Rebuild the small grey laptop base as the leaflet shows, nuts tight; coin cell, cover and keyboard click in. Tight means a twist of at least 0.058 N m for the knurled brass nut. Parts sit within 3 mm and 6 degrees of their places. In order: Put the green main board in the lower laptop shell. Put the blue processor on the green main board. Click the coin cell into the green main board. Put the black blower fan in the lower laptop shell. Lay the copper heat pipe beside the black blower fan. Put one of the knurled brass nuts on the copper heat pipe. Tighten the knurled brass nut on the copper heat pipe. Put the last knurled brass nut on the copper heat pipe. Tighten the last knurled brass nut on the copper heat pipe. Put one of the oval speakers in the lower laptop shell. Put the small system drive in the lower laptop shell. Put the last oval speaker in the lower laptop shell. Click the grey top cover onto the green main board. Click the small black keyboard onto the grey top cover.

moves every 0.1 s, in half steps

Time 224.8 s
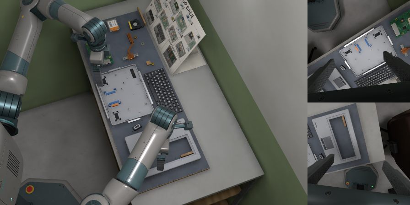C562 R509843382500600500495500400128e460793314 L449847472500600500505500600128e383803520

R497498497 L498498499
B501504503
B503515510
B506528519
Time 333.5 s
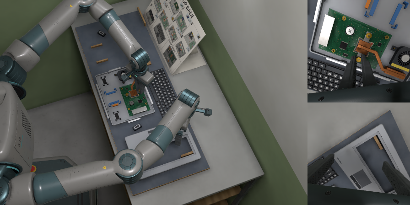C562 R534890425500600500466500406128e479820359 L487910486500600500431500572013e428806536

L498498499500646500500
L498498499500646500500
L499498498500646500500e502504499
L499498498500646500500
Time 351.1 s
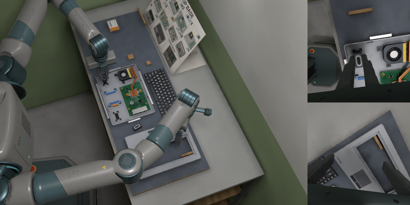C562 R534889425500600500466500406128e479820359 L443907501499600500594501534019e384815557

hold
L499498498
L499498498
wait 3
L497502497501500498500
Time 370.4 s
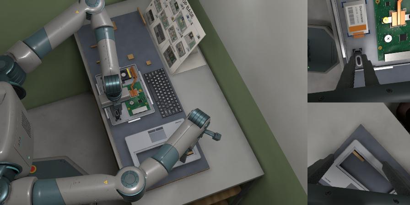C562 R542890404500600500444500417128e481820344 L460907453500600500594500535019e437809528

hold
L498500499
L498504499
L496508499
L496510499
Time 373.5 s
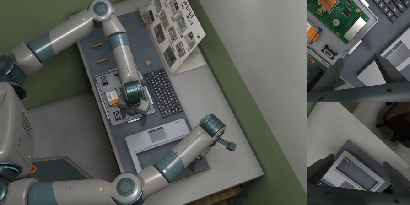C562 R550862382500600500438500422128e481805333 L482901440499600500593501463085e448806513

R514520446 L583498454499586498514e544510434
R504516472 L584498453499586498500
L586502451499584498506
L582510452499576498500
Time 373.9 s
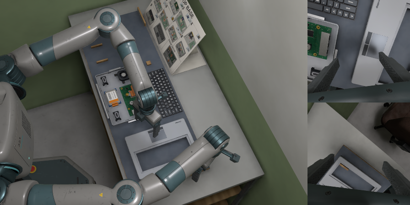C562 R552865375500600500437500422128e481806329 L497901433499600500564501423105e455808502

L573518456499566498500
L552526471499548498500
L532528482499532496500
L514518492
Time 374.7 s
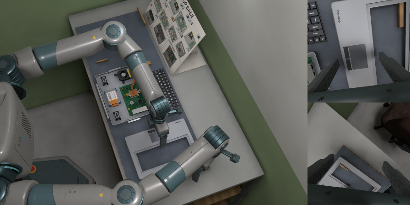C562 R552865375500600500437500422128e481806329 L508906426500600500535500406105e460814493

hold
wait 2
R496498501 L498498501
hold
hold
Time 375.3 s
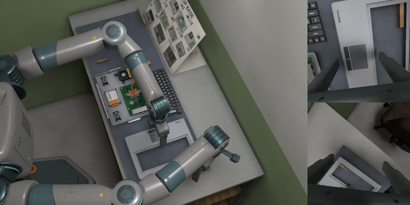C562 R552865375500600500437500422128e481806329 L508907426500600500535500406105e460814493

L498510501e506508490
L498522501501500502500e505510488
L498528501e505514488
L496526501e504518491
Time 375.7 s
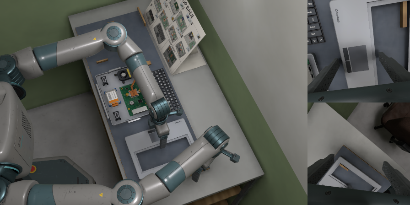C562 R552865375500600500437500422128e481806329 L508910427499600500535500406105e461815492

L498516501e503516495
hold
hold
L496500501499500498460
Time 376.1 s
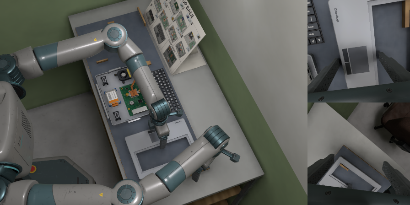C562 R552865375500600500437500422128e481806329 L508912427499600500535500406105e461816492

L498498501499500498460
L498498501500500500460
hold
L498498499
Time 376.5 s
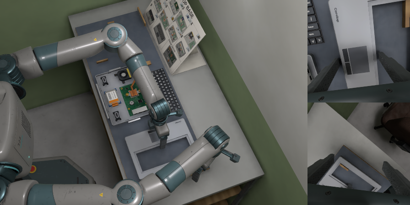C562 R553865375500600500437500422128e481806329 L508912427500600500535500406105e461816492

R496498499
L498496499502500499460
L498496501502500499490
L498498501500500500490
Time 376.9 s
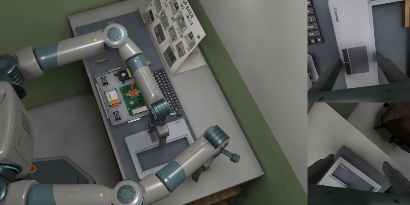C562 R552865375500600500437500422128e481806329 L508912427499600500535500406090e461816492

L498498501499500498490
hold
hold
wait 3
L498476501
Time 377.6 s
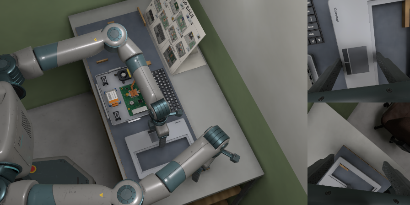C562 R552865375500600500437500422128e481806328 L508912427500600500535500406090e461816492

L496454501
L490432507500494500500
L476424517500484500500
L457436537500468500500e474456547
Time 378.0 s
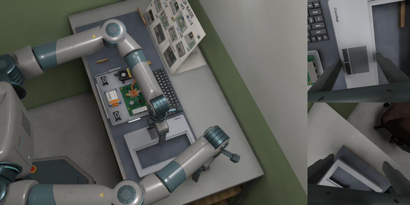C562 R552865375500600500437500422128e481806328 L507903428500600500538500407090e459811495

L435456558500454500500
L424478569501444502500
L421490572501440502500
L422496570501438502500
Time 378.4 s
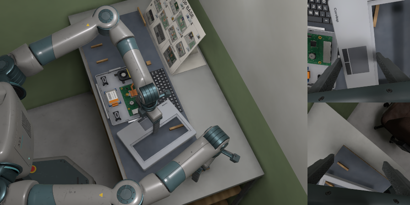C562 R552865375500600500437500422128e481806329 L496898438501600500563500422090e452806507

L425496567500438500500e450490572
L427496566500438500500e449490569
L429498564500438500500e448490565
L430498561498438501500
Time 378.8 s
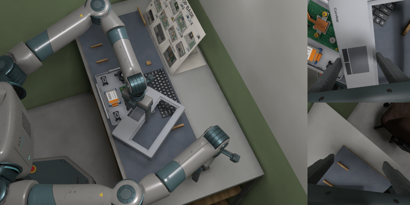C562 R552865375500600500437500422128e481806329 L484898449501600500586499450090e443804519

L430498561500438500500
L429498564501438502500
L429496564501438502500
L427496566501438502500
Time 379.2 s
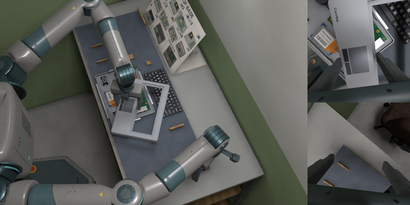C562 R552865376500600500437500422128e481806329 L473898460500600500599500484090e433804530

L423498567500438500500
L422502568500440500500e420508562
L422506568500444500500
L433516558500454500500
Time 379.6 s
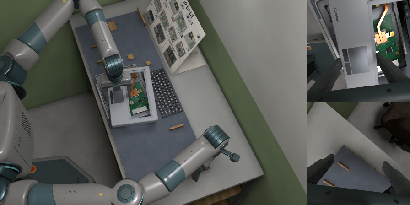C562 R552865376500600500437500422128e481806329 L462898470501600500599499515090e419805542

L448526544500464500500
L470530525
L484526511502490501500
L494516502
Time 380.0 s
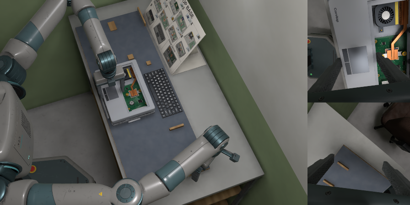C562 R552865376500600500437500422128e481806329 L454903478500600500594500534090e412809546

hold
hold
hold
hold
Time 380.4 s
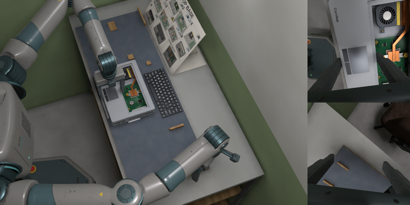C562 R552865376500600500437500422128e481806329 L454904478500600500594500535090e412809546

hold
L499496496
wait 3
L499496496499500498500
L497498497
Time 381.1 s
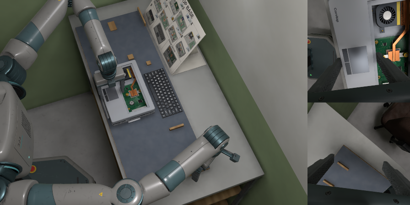C562 R552865376500600500437500422128e481806329 L454904478500600500594500535090e412809546

L498502499
L498506499498500499500
L498508499
L498508499
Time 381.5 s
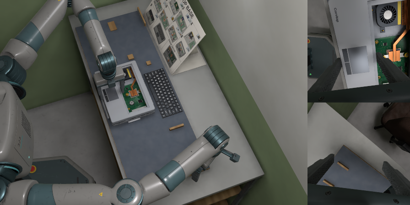C562 R552865376500600500437500422128e481806329 L454905477500600499594500535090e412810547

L498510499
L498510499
L499510498
L499506498
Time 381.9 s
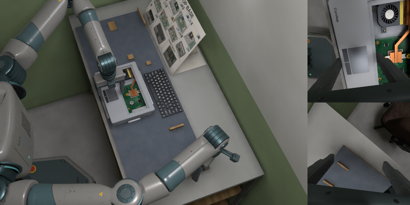C562 R552865376500600500437500422128e481806329 L454908478500600499594500535090e412811547

L499502498500500500510
L497500497500500500506
L497498497
hold
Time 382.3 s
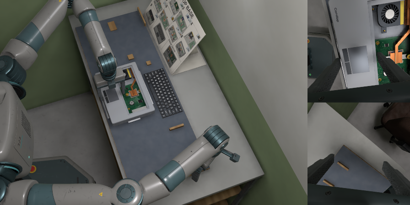C562 R552865376500600500437500422128e481806329 L454908478500600499594500535096e412812547

hold
hold
L498484499
L502470499500500500504
L518468505
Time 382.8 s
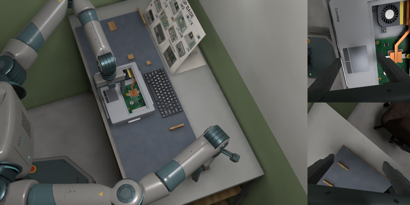C562 R552865376500600500437500422128e481806329 L454907478500600499594500535096e412811547

L537476512502500499506e514482490
L558488521e523486485
L576494526502500499503e530490481
L583496528e532494481
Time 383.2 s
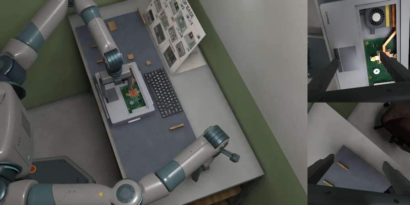C562 R552865376500600500437500422128e481806329 L462904481500600499594500535110e414808545

L579498528502500499500
L560502522
L542508515
L521512509
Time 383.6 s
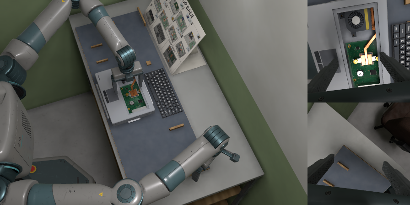C562 R552865376500600500437500422128e481806329 L473905485500600500594500535110e418808543

L509514504
L502514499
L499514498
L497514497
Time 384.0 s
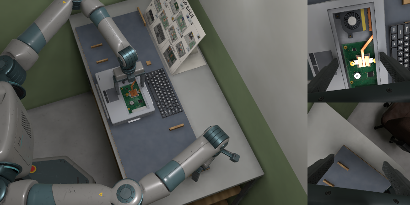C562 R552865376500600500437500422128e481806329 L475906486500600500594500535110e418809543

L497518497
hold
hold
L497518497
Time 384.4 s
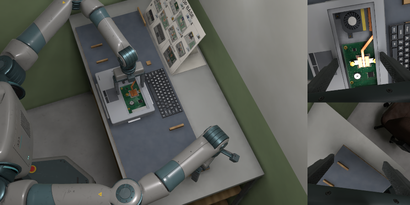C562 R552865376500600500437500422128e481806329 L475907486500600500594500535110e419810543

hold
hold
L501490496
L507466494
L533450484
